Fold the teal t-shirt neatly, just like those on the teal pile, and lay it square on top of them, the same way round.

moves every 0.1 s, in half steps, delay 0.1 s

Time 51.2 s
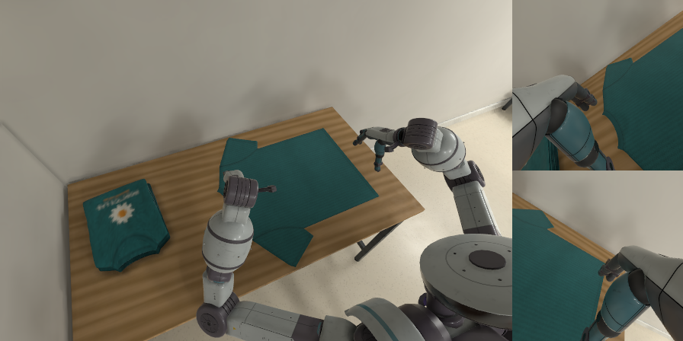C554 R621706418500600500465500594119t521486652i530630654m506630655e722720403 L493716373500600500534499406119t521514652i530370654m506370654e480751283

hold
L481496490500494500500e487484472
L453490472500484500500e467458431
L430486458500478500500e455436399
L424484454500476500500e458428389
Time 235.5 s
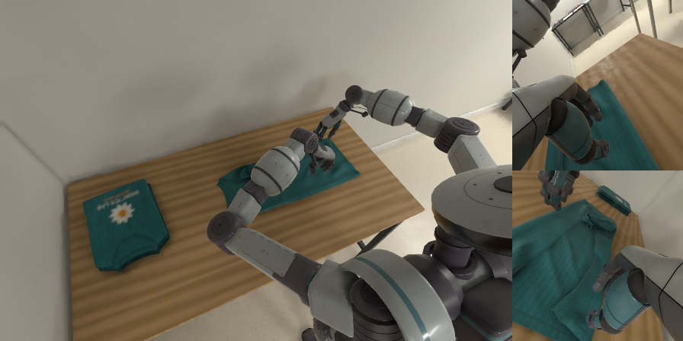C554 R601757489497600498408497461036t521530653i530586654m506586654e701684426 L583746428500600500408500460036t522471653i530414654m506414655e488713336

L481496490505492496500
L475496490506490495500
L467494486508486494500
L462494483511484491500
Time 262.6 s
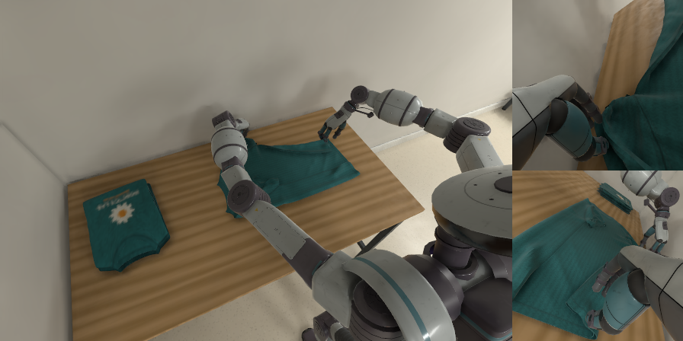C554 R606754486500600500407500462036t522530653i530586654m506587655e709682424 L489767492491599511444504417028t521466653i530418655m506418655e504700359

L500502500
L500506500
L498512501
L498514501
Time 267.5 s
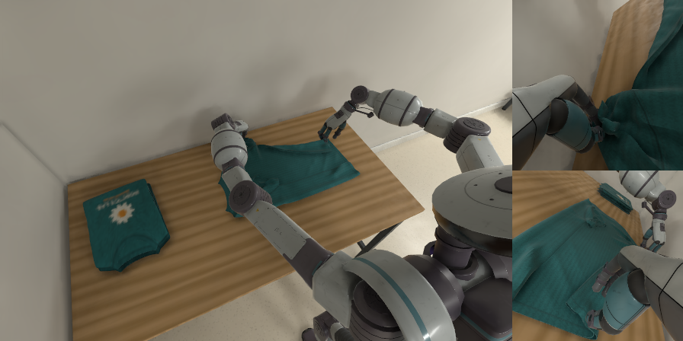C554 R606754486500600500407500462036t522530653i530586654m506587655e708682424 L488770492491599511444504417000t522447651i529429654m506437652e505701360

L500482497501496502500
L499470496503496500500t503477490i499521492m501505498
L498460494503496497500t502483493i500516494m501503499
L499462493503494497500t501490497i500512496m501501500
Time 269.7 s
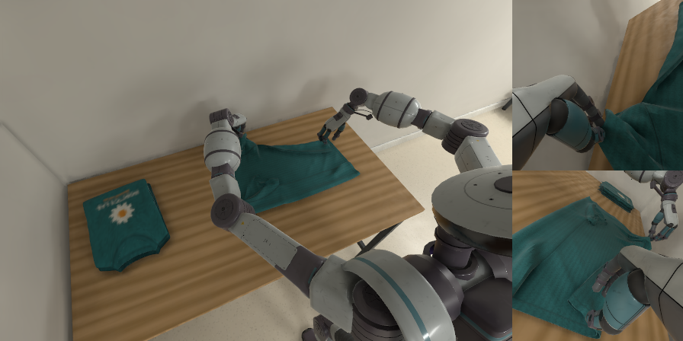C554 R606759486500600500407500463036t522530653i530586654m506587655e708684424 L486753487492599514452508413000t522448651i530429655m506437653e491702347

R498538501
R497534500
R497526500
R500516500
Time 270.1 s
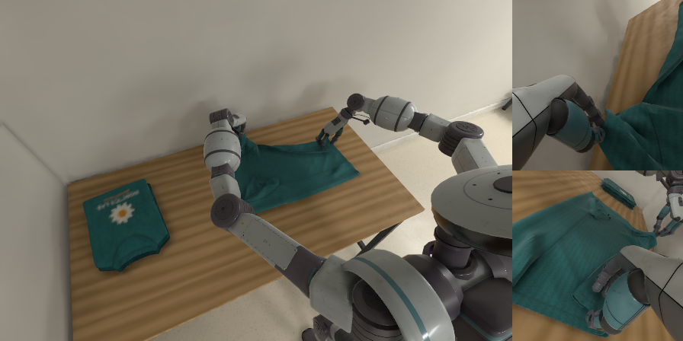C554 R606766486500600500407500462036t522530653i530586654m506587655e706687424 L486753487492599514452508413000t522448651i530429655m506437653e491702347

hold
hold
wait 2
R500506500
R500510500
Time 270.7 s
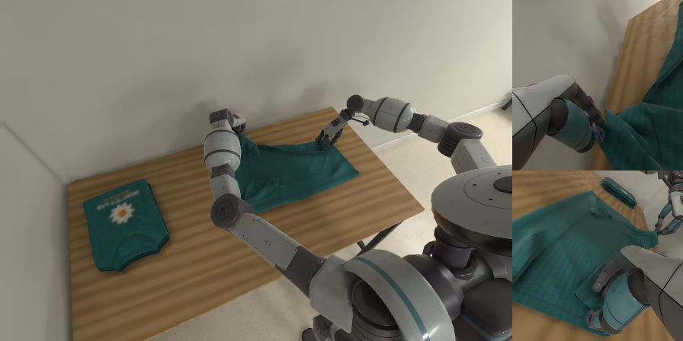C554 R606768486500600500407500462036t522530653i530586654m506587655e706688424 L486753487492599514452508413000t522448651i530429655m506437653e491702347

R500510500
R500506500
R500506500
hold
R500504500
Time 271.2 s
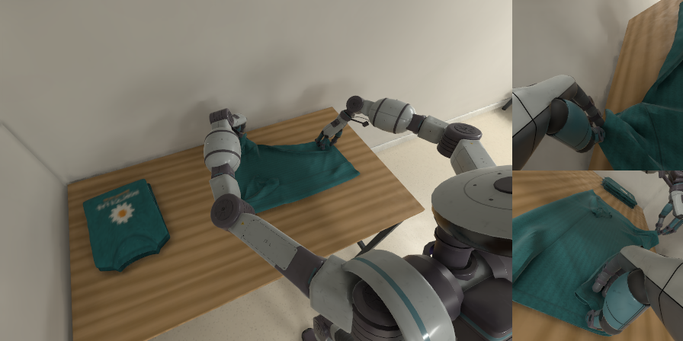C554 R606769486499600500407499462036t522530653i530586654m506586654e705689424 L486753487492599514452508413000t522448651i530429655m506437653e491702347

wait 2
L500492497500496500500e491492492
L499482490500494500500
Ri499501501 L497470481500488497500
L498464473500484497500
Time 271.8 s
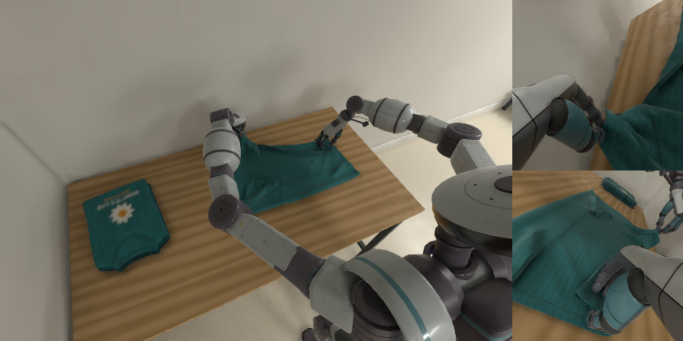C554 R606769486499600500407499462036t522530653i530586654m506586654e705689423 L486750486491599514455508411000t522448651i530429655m506437653e489701346

L500454466502482496500t501488496i500512496m500502499
L502450459502480496500t501485495i500514495m500503499
Ri500502500 L502452453500478494500t502482493i499517494m500504498
L505454451500478494500t502479491i499519493m500505498
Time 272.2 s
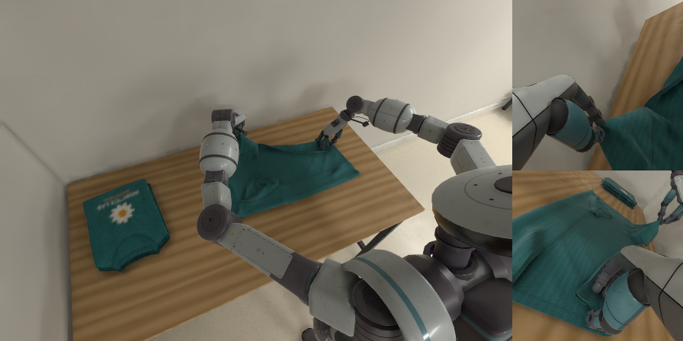C554 R606769486499600500407499462036t522530653i529585655m506586654e705689423 L486741478492599514468510406000t522448652i530429655m506437653e481700336

L508458448500478494500t503475489i499521491m500507497e460488444
Ri501502500 L510460447500478494500t504472487i499524490m501508496
L513464444500478494500m501508496
L516470442500478494500
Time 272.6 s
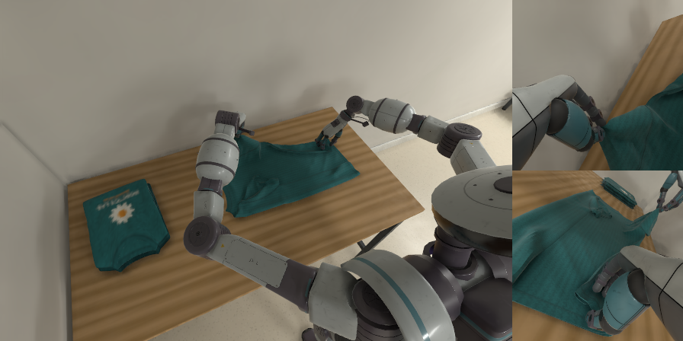C554 R606769486499600500407499462036t522530653i530586655m506586654e705689424 L488732467493599513483512402000t522447652i531430655m506437653e473698325

L517476440500478497500
L519480439500478497500t504471487
L522486439500478494500
L522492436500478494500
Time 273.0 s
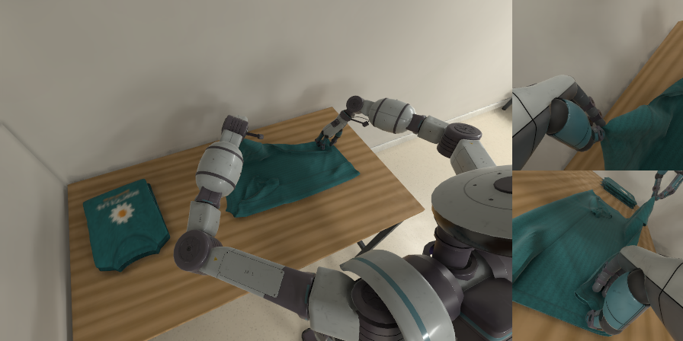C554 R606769486499600500407499462036t522530653i530586654m506586654e705689423 L492727455493599514500514401000t522447652i530430655m506437653e468698314

L525500437499478496500i498525489m500509495e484502451
L525502437499478496500e486500456
L526510438499476496500e491506458
Ri500502500 L526516441499478496500t503473487i492519492e493510461
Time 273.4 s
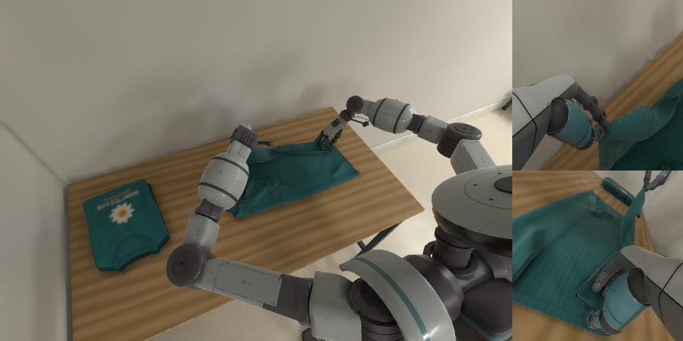C554 R606769486499600500407499462036t522530653i530586654m506586654e705689423 L497727441494599513516514402000t522444651i538436654m505438653e465699304

L524518448500480497500i491517492m502509496e495510467
L520518456500482497500
L517518467500486497500
L510512478499492498500t502476489i490514493
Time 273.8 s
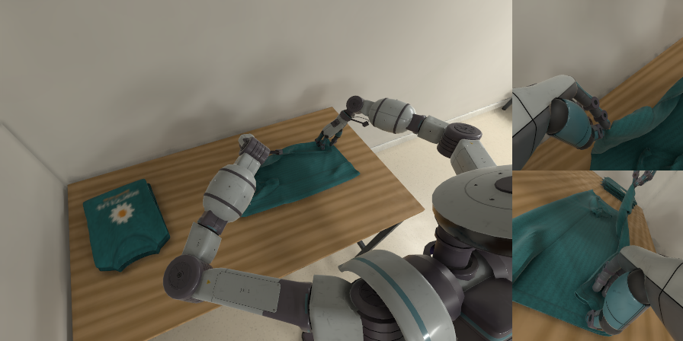C554 R606769486499600500407499462036t522530653i530587654m506586655e705689423 L501730431495599514530514406000t523444651i539437654m506438653e464702296

Ri499501501 L507508489499496498500t501482492i490511495m500506497
Lt500489496i491508497m500504498
Lt501491496i495510496
hold
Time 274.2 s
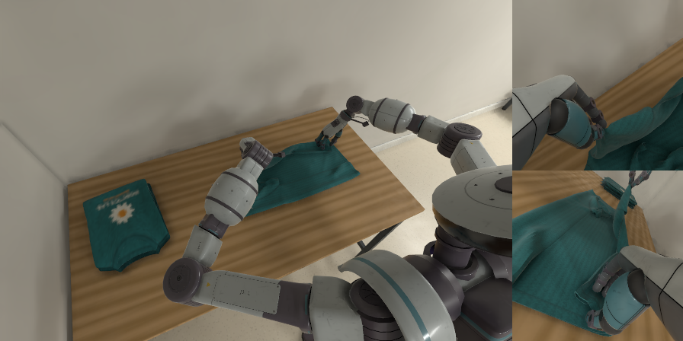C554 R606769486499600500407500462036t522530653i529586655m506586655e705689423 L503731429495599513533514407000t522444651i532431656m506438654e464703294

Ri500501500 Lt501490496
Rm499501500 L498500501i498514495
Ri501501500
L497500503
hold
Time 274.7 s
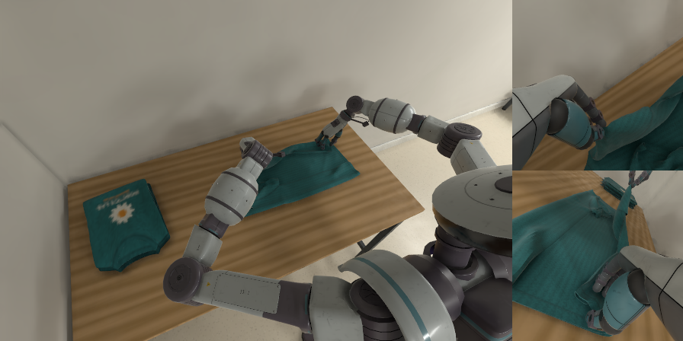C554 R606769486499600500407499462036t522530653i529586655m505586654e705689423 L503731429495599513533514407000t522445651i531431656m506438654e464703295

Rm501500500
hold
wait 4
L502504493500498500500
Ri500501500 L504508483500496500500
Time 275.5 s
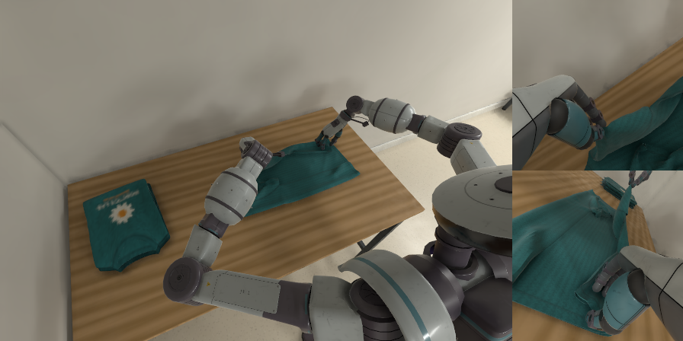C554 R605769486499600500407499463036t522530653i530586655m506586654e705689423 L502731429495599513533514407000t522445651i531431656m506438654e464703295

L509514471501494502500
L513520463501492502500
L515526459501490502500
L515528459500488500500
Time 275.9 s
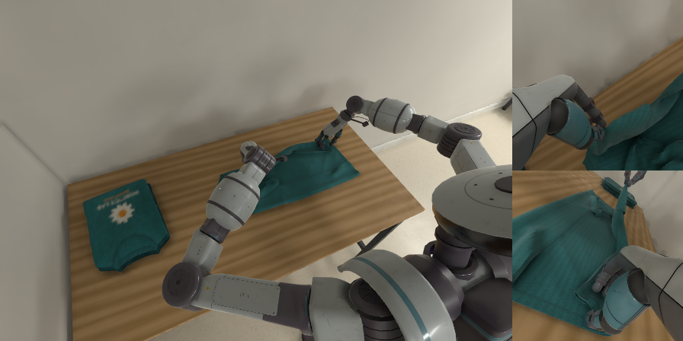C554 R605769486499600500407499463036t522530653i530586654m506586654e705689423 L504734424494599514536515408000t522445651i531431656m506438654e463704291

Rm500500501 L514532461500488500500e498508476
L514534464501490502500
L513536466501490502500
L512538468501490502500
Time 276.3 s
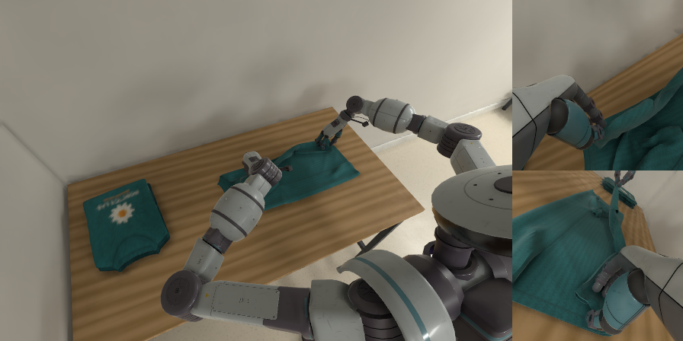C554 R605769486499600500407499463036t522530653i530586654m506586655e705689423 L506740416493599514544516411000t522445652i531431656m506438654e463706285

Ri499500501 L512542471500488500500
L512542474500490500500
L508534482500492500500
Ri500501500m499501500 L505522488501494502500
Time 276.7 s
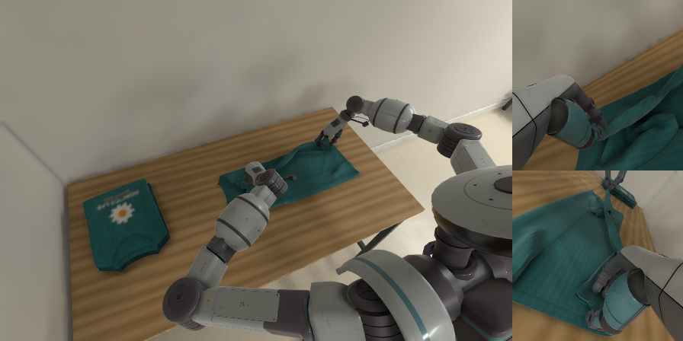C554 R605769486499600500407499462036t522530653i529586655m506586655e705689423 L509748409491599515550517415000t522445652i531431656m506438654e464710281

L503510495
hold
Rm500501500
hold
Ri501501500
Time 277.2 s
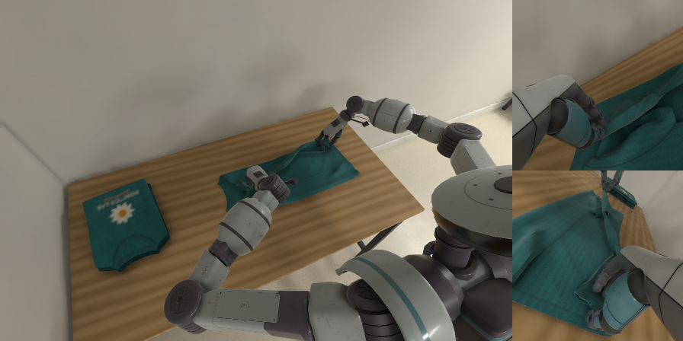C554 R606769486499600500407499462036t522530653i530586655m505586654e705689423 L510751408490598515552518417000t522445652i531431656m506438654e465712280

hold
R500500500500500497500m501501500
R497500500504500489500i500501500
R496500498508500482500
R493498498510500478500
R496498498509500479500
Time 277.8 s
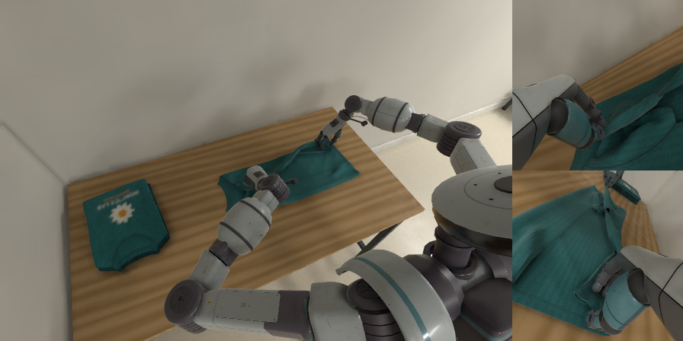C554 R605768486506600502407506463037t522530653i530587655m506587654e704687424 L510751408490598515552518417000t522445652i531431656m506438654e465712280

hold
R504504502m500500501
R510504502
R514504504
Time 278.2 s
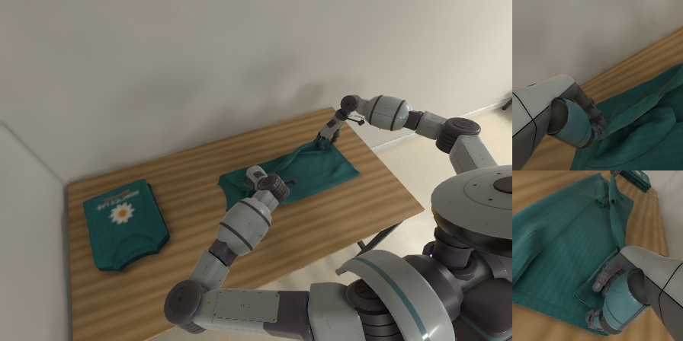C554 R605768486514599506408516463037t522530653i530587655m506587654e702684425 L510751408490598515552518417000t522445652i531431656m506438654e465712280

R517504504i500499500m499499500
R517504504
R520504504
R520504504
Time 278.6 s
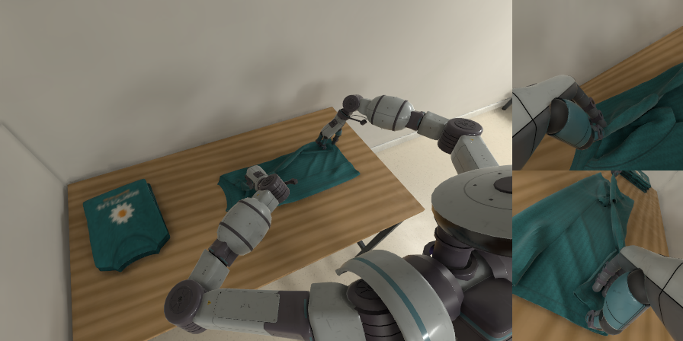C554 R608768487514599506408515463036t522530653i530587655m505587655e704685425 L510751408490598515552518417000t522445652i531431656m506438654e465712280

R514504504
R507504502
hold
Rm501499499
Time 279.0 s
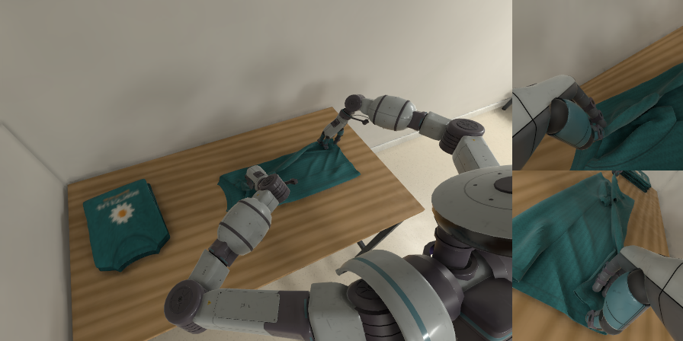C554 R610768487514599506408515463036t522530653i530587655m505586655e705685425 L510751408490598515552518417000t522445652i531431656m506438654e465712280

hold
Ri500498500
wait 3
Rm500501501
L500502503
R501502502 L501506504499498498500
R500504503m499501500 L502512506
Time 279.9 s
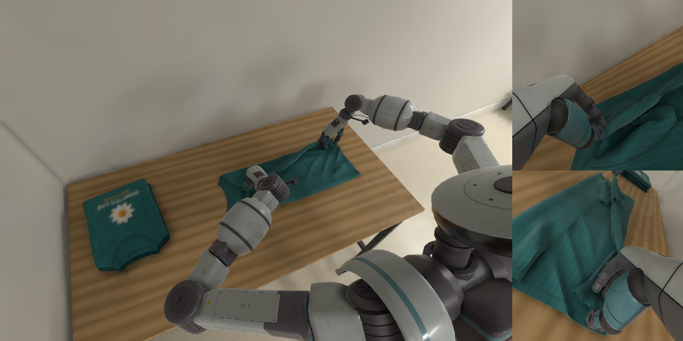C554 R610768487514599506408515463036t522530653i530586655m506586654e705685425 L510751408490598515552518417000t522445652i531431656m506438654e465712281

R498504504i500500499 L504518507499496498500
L505522509
R498502504 L504522507497496500500
R497502505e493492504 L504522505497496500500
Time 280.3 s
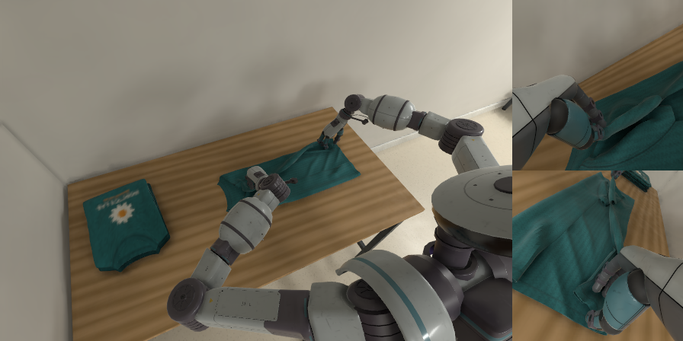C554 R610768488514599506408516463036t522530653i530585654m505586654e705685425 L510754409491599514554516418000t522445652i531431656m506438654e466714282

R495502504 L504522505499496498500
R495502504i499501501m500501501 L503524503499496498500
R495502504 L501524502499496498500
L502522499499496498500
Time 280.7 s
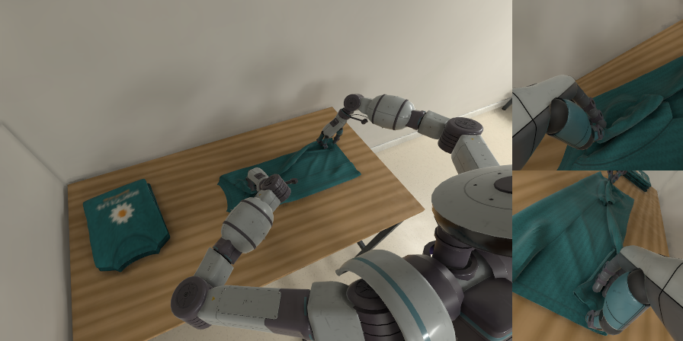C554 R609768488514599506408516463035t522530653i530585654m505586654e704684425 L511759410492599512556515419000t522445652i531431656m506438654e468717284

R497502503 L502516499
Rm501501500 L502510499500498500500
hold
Ri500501501
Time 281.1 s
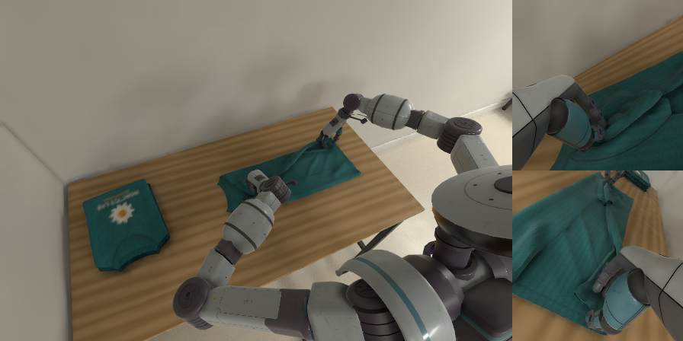C554 R609768489514599506408516463036t522530653i529586654m506586655e703684425 L511762409492599511558514420000t522445652i531431656m506438654e469718284

hold
Ri501501500
R498504501i501502500
hold
L501500502
Rm499500500
hold
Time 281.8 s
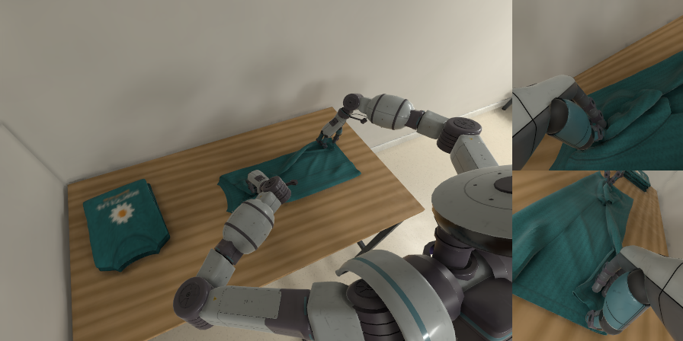C554 R609768489514599506408516463036t522530653i530585655m506586654e703684425 L512762409492599511558514420000t522445652i531431656m506438654e469719284

hold
Ri500503500 L500500500t501493497i498511496m500501499
Lt500506500i498500498m500491500
L500498500t500520502i499487499m500482501
Lt500523502i499482500m499475503
Ri499502501 L500498500t500522502i500484500m500483501
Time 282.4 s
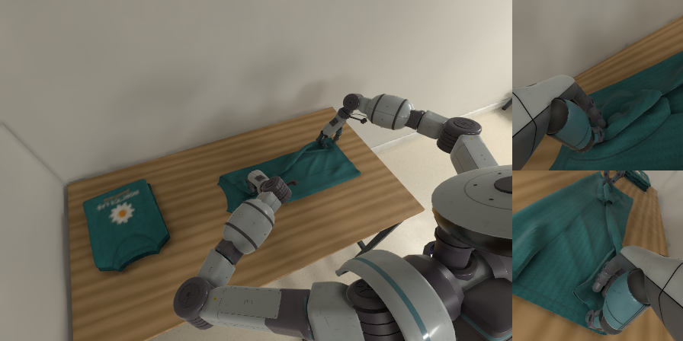C554 R609768489514599506408516463036t522530653i530586654m506586654e703684425 L512762409492599511558514420000t521447651i530430655m505434653e469719284

Rm500501501 L500498500t500511500i500493500
Lt500504500
L500498503
L500498503
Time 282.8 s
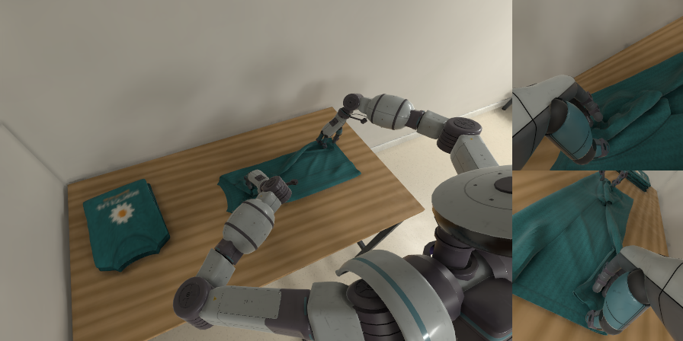C554 R609768489514599506408516463036t522530653i529586655m506586655e703684425 L512761409492599511558514420036t522470653i530414655m505414655e469718284

L500496500
L500492500499504498500
Ri500503501 L500484500497508500500
L502472499497514500500e484472493
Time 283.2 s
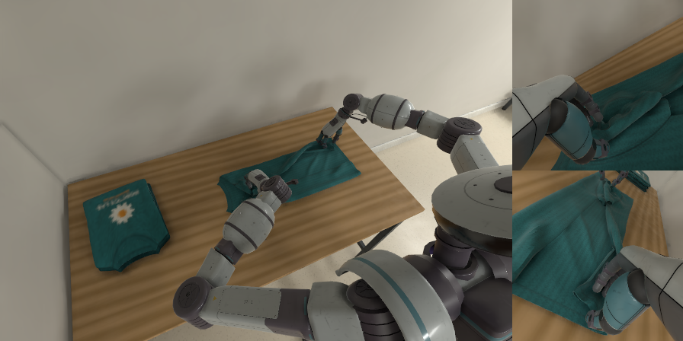C554 R609768489514599506408515463036t522530653i529586655m506586655e703684425 L512760409492599511558514419036t522470653i530414655m506414655e469718284

Rm501500500 L502464496497520500500
Ri501503500 L501458492497522497500
Ri501502500 L504460489497522497500
L504460486497522497500
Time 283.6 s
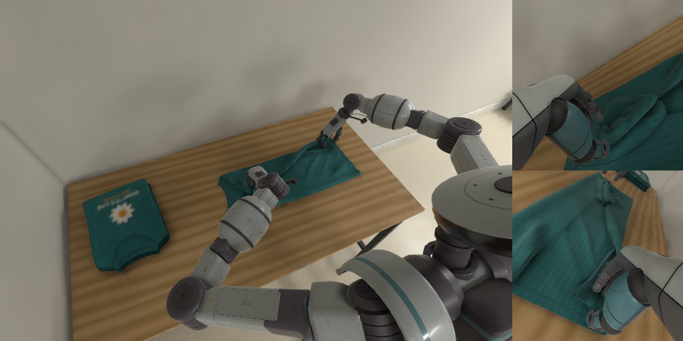C554 R609768489514599506408515463036t522530653i530586655m506586655e703684425 L512754408494599510547512413036t522470653i530414655m506414655e465712282

L507462484496522498500
Rm499501499 L507464478496522498500
L512468477497522497500
L507474481497516497500
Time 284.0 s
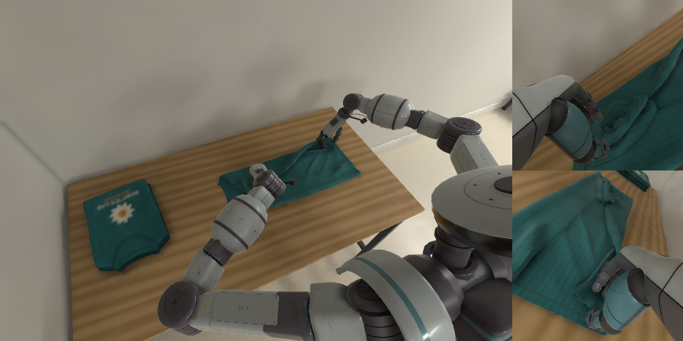C554 R609768489514599506408515463036t522530653i530586655m506586654e703684425 L514746405496600509533510406036t522470653i530414655m506414655e462705278

Ri500502500 L505484485499512498500
Rm500500501 L503492492
Ri499502500
hold
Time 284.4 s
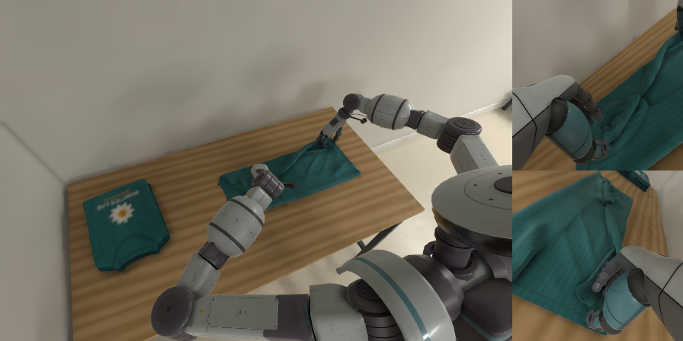C554 R609768489514599506408515463036t522530653i530586654m506587654e703684425 L515742401498600508524509403036t522470653i530414655m506414655e460702274

L498502501
hold
hold
Ri500502501
L498502501
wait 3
L508500503500504500500
Ri501502500 L521498509500508500500
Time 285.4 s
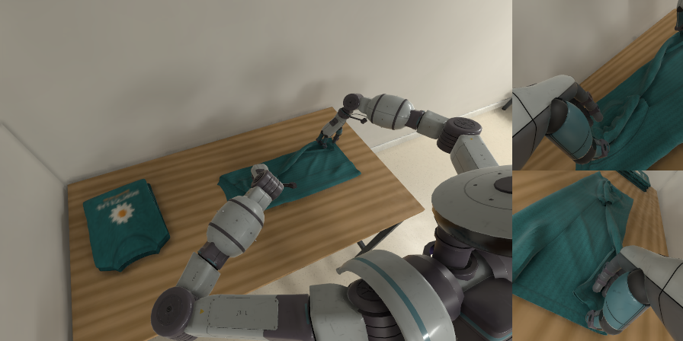C554 R609768489514599506408515463036t522530653i530586655m506586654e703684425 L515742401498600508525509403036t522470653i530414655m506414655e460702274

L536498514498514501500e502504527
Rm501500500 L547498518498518501500e504506536
L559496523499522498500e508512543
L572496528499526498500e513518552
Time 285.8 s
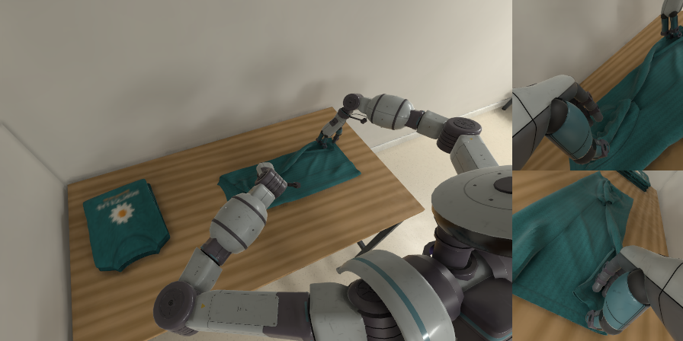C554 R609768489514599506408516463036t522530653i530586654m506586654e703684425 L522742404498600508516508402036t522470653i530414655m506414655e461703279

L580496532498530501500e516520562
L585498532498532501500e517520567
Rm499500500 L587500534499532498500e520520567
Ri499502501 L585500535499532498500e522518568
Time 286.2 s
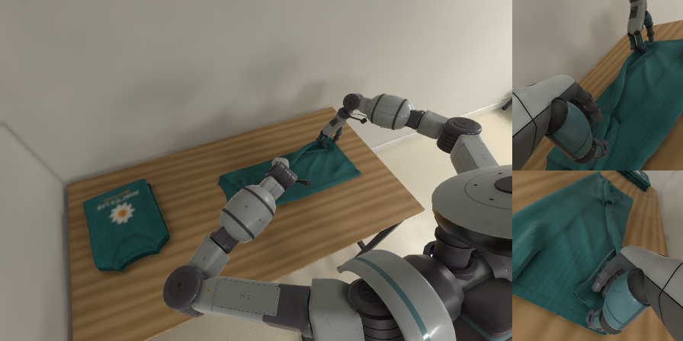C554 R609768489514599506408516463036t522530653i530586654m507586654e703684425 L537741409499600507496507400036t522470653i530414655m506414655e464707291

L585500535500532500500e526516570
L585502532500532500500e529514570
L584504534499532498500e530512569
L585506535499532498500e533512572
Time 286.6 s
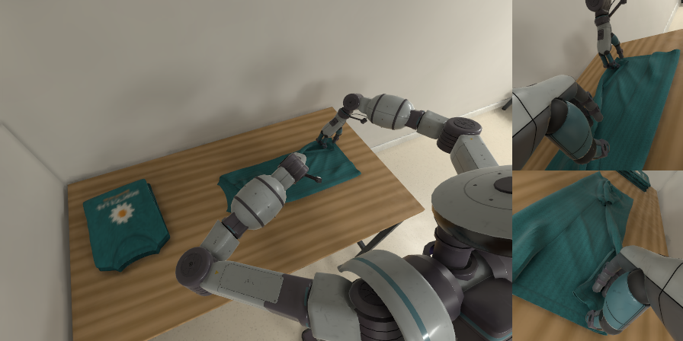C554 R609768489514599506408516463036t522530653i530586655m506586654e703684425 L555741416500600506473506404036t522470653i530414655m506414655e470710306

Ri500502500 L585506535499532498500
L585508535500532500500
L584508536500532500500
Rm500500501 L585512535500532500500
